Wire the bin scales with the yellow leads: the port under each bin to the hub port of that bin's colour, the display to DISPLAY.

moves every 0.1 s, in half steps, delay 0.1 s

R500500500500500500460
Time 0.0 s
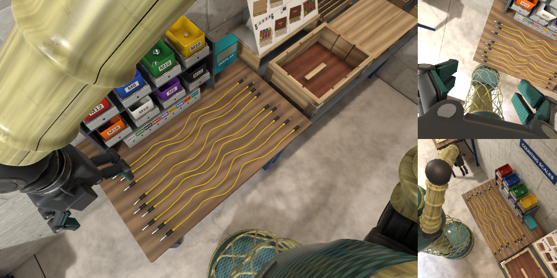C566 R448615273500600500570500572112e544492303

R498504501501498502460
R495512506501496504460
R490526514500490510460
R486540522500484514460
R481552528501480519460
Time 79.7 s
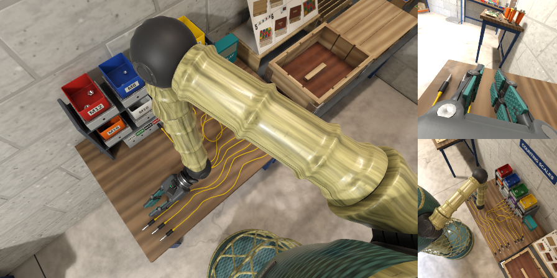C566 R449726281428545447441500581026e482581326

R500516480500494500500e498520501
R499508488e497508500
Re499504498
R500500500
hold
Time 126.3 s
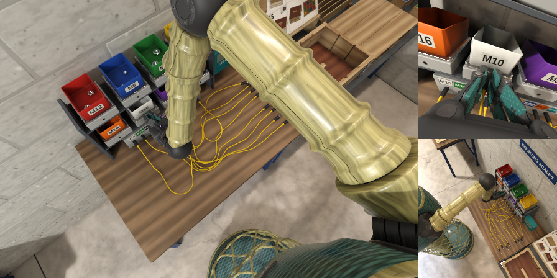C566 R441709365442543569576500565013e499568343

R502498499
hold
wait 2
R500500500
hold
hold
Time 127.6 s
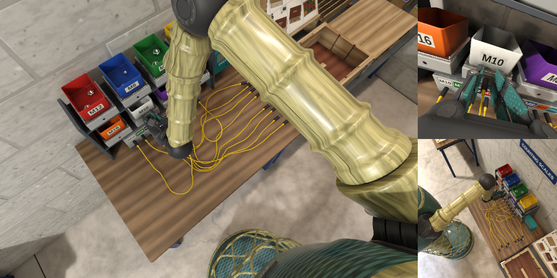C566 R442709365441543569576500565025e500569343

R504492492
R509486489
R516478488500502500500
R523470491500506500500
R535468494500512500500
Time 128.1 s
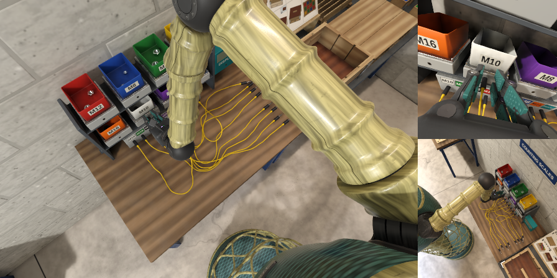C566 R444706363442543569577500564025e500566343

R550472501500518500500
R565482512499526498500
R575486523500532500500
R582492525500536500500
R585494526499536498500
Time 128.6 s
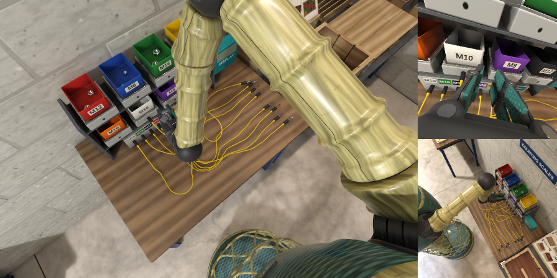C566 R461700366459544580589500545025e505559344

R583494527499538498500
R585494526500538500500
R585496526500538500500e534504530
R583498527500538500500
R583500527500538500500
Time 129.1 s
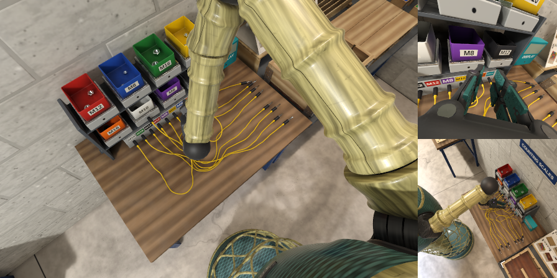C566 R484698372488545589599501513025e513559351

R585500526500538500500
R583500524500538500500
R583498524502538499500
R585500526500538497500
R583500524500536500500e550506533
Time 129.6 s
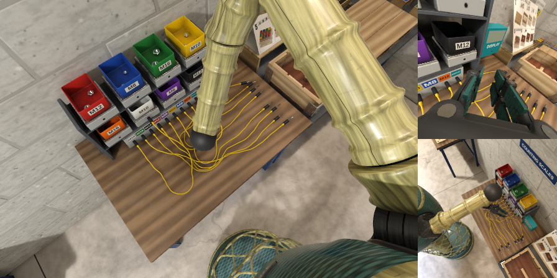C566 R507698379520545587597500478025e523560358

R583500524500536500500e556506534
R585500526500538500500
R582502525500536500500
R582504522502534499500
R585514523502532499500
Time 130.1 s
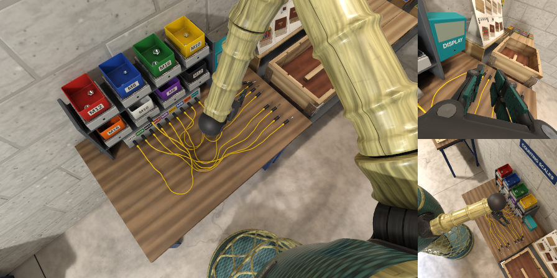C566 R530699386548545576584501446025e537561367

R586524525500530500500
R585534526500526500500
R582544522500522500500e548540530
R572554518499518498500e540548528
R555560515500514500500
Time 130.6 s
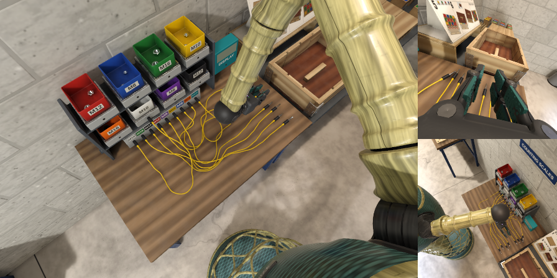C566 R553708392565545561568500427025e551568374

R534564510500510500500
R520568503
R507564500
R502554499
R499538498
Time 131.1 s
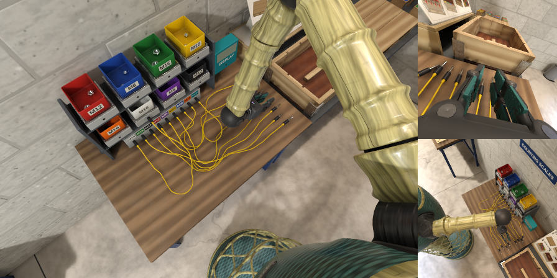C566 R561726394569544557564500423025e551584378

R499522498
R499510498
hold
hold
hold
hold
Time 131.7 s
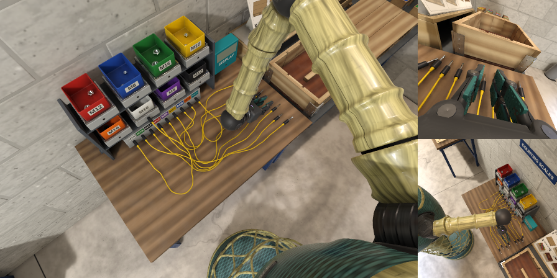C566 R561730394569544557564500423025e550589378

R504504502
R509512506
R513522511
R513526511500498500500
R510526507
R505522504
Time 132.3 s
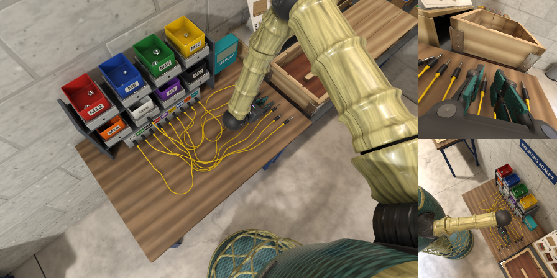C566 R563735396569544558564500423025e550593379

R502516499
R499510498
hold
hold
R500500500500500500475
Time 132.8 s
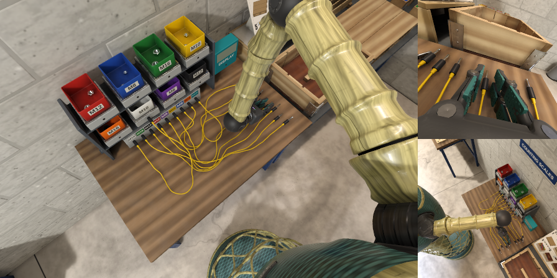C566 R564738397568544558565500424025e549597379

hold
hold
hold
hold
R499492498
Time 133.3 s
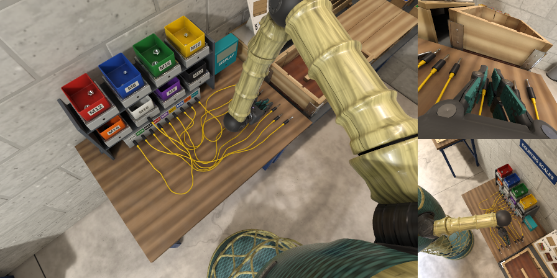C566 R564739397568544558565500424013e549597379

R499482498
R500466500
R497452500e516458501
R490438497500496500500e516444498
R485426496500492500500e510434493
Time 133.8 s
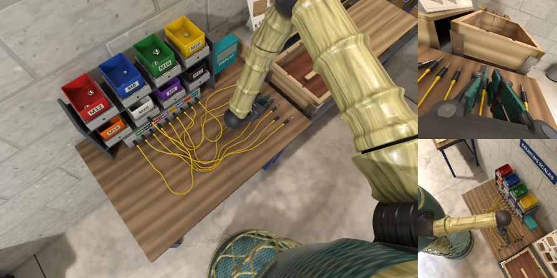C566 R563730396568545558565500424013e551590379

R474418494502490499500e505426489
R464416491502486499500
R459426490502480499500
R453434489502476499500
R447446488500470500500
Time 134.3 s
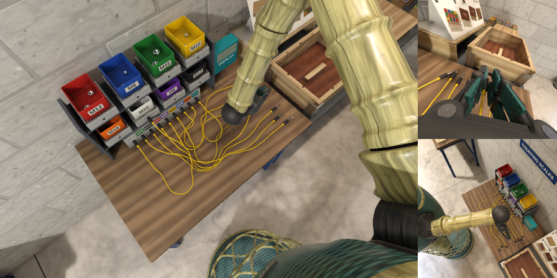C566 R554709395558545568576501435013e552571376

R446456487500466500500
R446466487502466499500
R444470486502466499500
R442478485500464500500e474476481
R442484485500464500500e478482483
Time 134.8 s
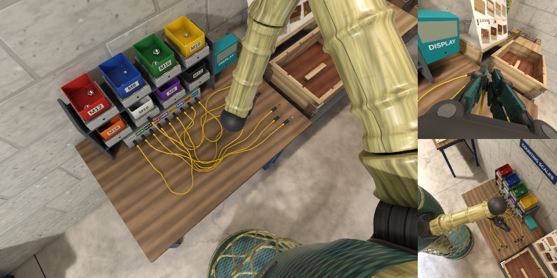C566 R539699391534544583592500462013e544559369

R440490484500464500500
R438496482500464500500
R438498482500464500500
R438500482500464500500
R438500482500464500500
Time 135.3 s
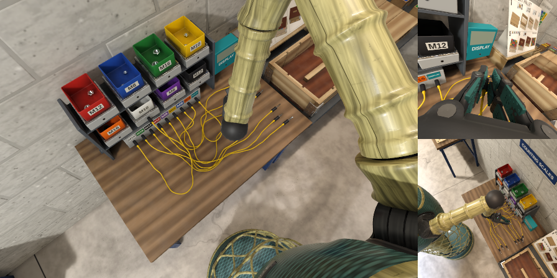C566 R522697387505544589600500495013e536556364

R439500480500464500500
R439500480498464501500
R438500482498464501500
R438500482500464500500
R440500481500464500500
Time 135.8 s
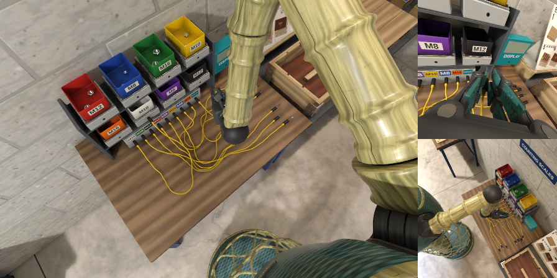C566 R505697382475545586596500528013e528554359

R437500481500464500500
R436502482500466500500e487500492
R435508485500470500500
R436514486498476501500
R439516487498482501500
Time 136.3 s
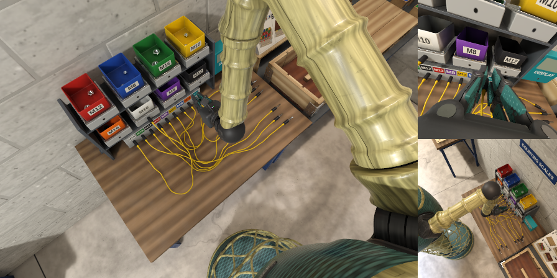C566 R488699377450545574583500556013e523554356

R447514488500486500500
R463510489500490500500
R477506495500494500500
hold
R497500500
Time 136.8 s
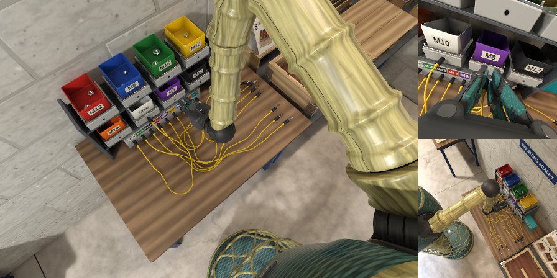C566 R477702375443545569577500564013e517557354

hold
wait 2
R498508504
R493518507
R488528514
R484532516
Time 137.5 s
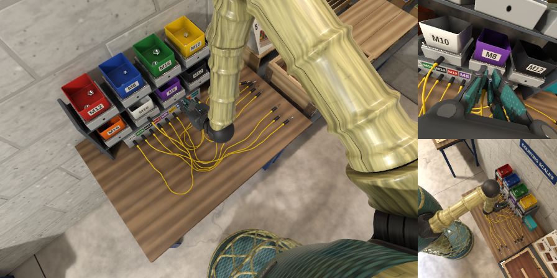C566 R476704376443545569577500564013e517559354

R484526516
R484514516
R484506516
R486502515
R484498519
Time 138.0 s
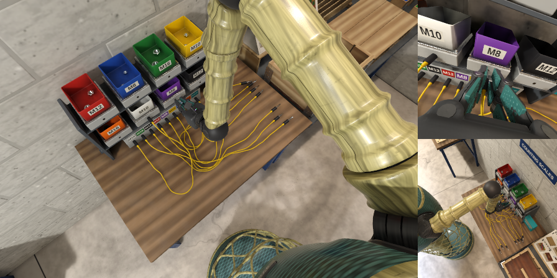C566 R472709381443545569577500564013e515565355

R482498523501498502500
R479498525
R475498527
R474498529
R477500526
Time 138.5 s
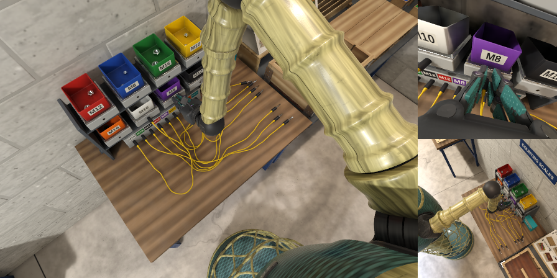C566 R468709386443546568576500564013e515564355

R484500519
hold
hold
R495500506
R502500496
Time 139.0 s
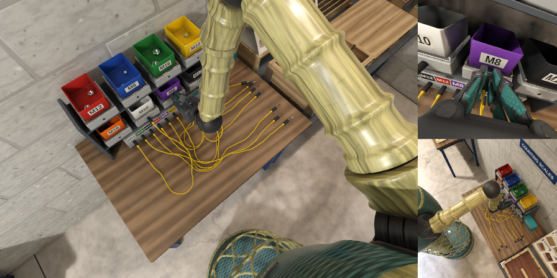C566 R467709387443546568576500564013e515564355

R504500495
hold
hold
R500498497
hold
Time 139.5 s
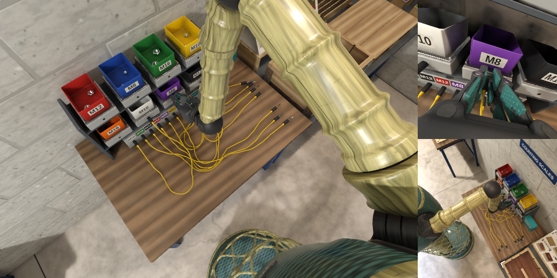C566 R467709387442544569577500564013e515565355

hold
hold
R502498499500500500510
hold
hold
hold
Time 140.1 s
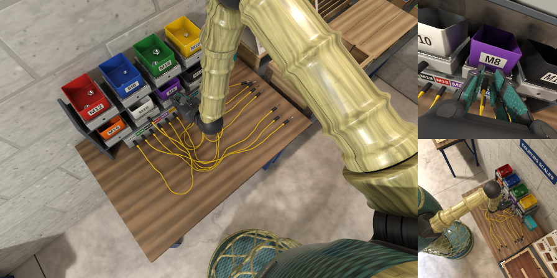C566 R468709387442544569577500564023e515565355

R500498497
R504492492
R509484489500502500500
R515474490500504500500
R521470492500506500500
R532470497500512500500
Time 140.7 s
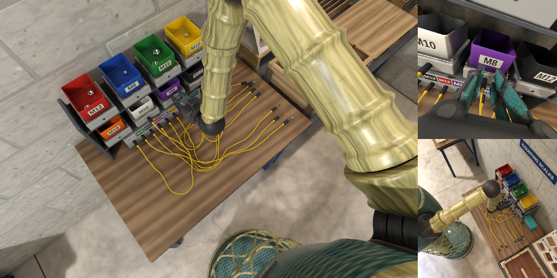C566 R470705385443544570578500563023e516562354

R542474504500520500500
R549480517500528500500
R555488525500534500500
R559492527500538500500
R559494527499538498500
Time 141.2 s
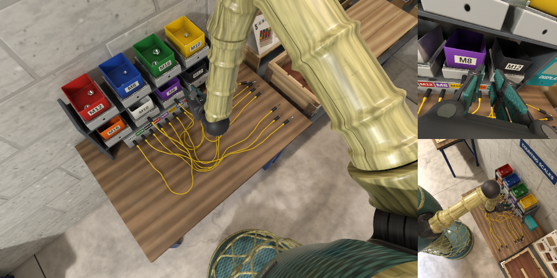C566 R483700388461544581590501543023e520556354

R557494528499538498500
R556494531502538499500
R555496532502538499500
R553498533500538500500
R552498534500538500500
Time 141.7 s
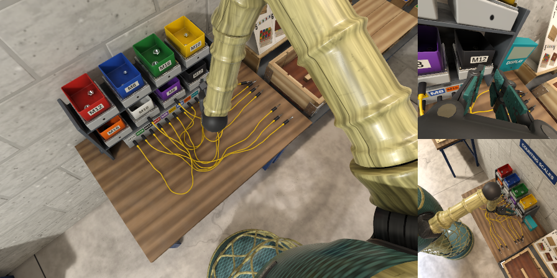C566 R499698396492545589600500509023e523555357

R553498536500538500500e524506517
R553500536500538500500e526508519
R553500536500538500500e524508517
R552498534500538500500e524508517
R550498533500536500500e524510517
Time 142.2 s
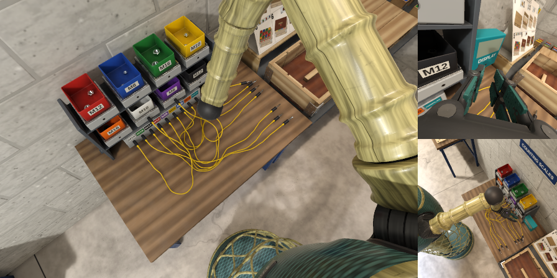C566 R514698406524545586596501473023e530556361

R550498533502536499500e526512519
R554502535502538499500e527516520
R554510535500536500500
R557520535500534500500
R561532538500532500500
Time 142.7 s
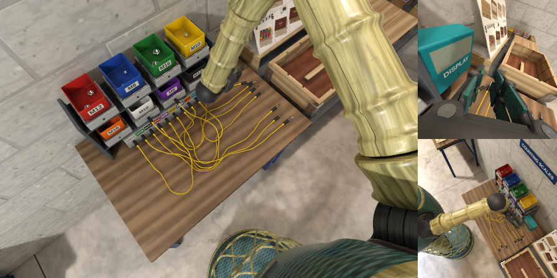C566 R529700416551545573582501442023e537560366

R561544538500528500500
R555558532500522500500
R542566524500516500500
R528572515500510500500
R515570507500506500500
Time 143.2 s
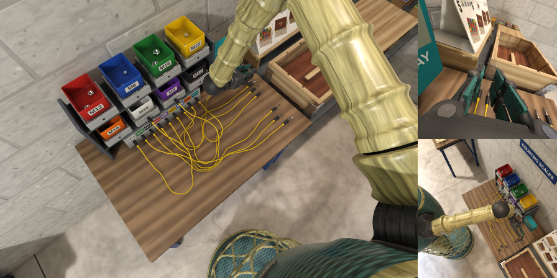C566 R543715425567544560567500426023e543575373

R506564501
R500552500
R499536498
R499522498
hold
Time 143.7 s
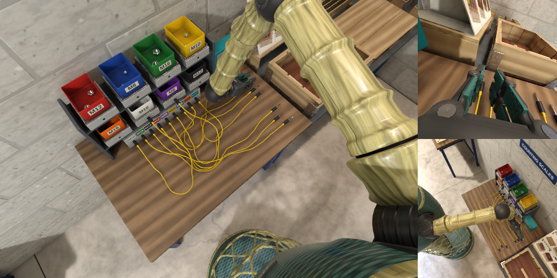C566 R544729425568544559565500424023e540590375

hold
hold
hold
hold
R498508497
R494516495
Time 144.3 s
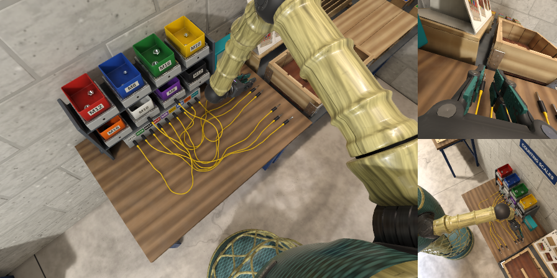C566 R544730425567544559566500425023e540590375

R492522496500502500500
R490526497
R495524496
R498518497
R498512501
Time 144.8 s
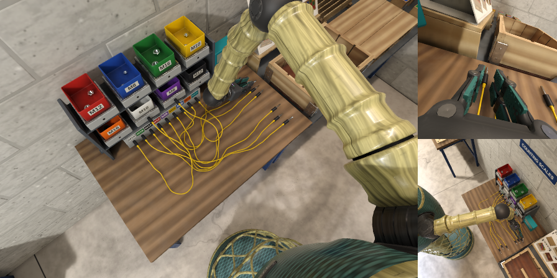C566 R543736424568544558565500424023e537597374

R498506504
R496502505
R499500506
R506500505
R512500504
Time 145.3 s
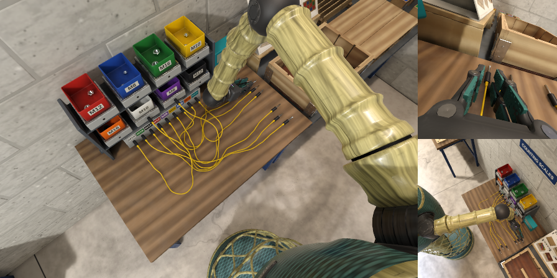C566 R543738426568544558565500424023e537599374

R516500506
R517500507
R515500507
R512500506
hold
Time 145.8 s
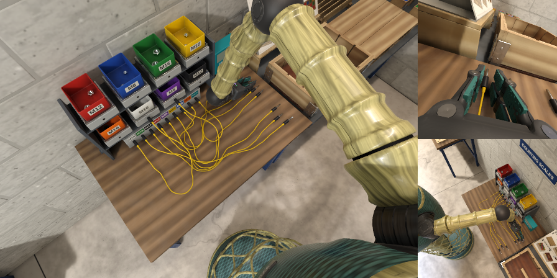C566 R546738427568545558565500424023e539599375

hold
hold
hold
R500500500500500500478
hold
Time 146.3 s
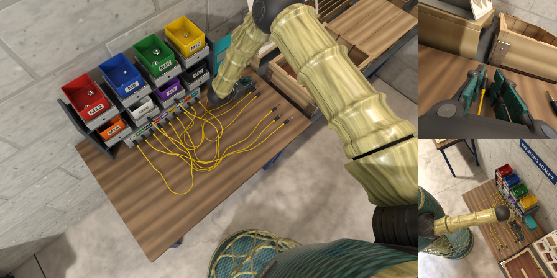C566 R547738428568545558565500424023e540599375

hold
hold
R500500500
R500496500
R500488500
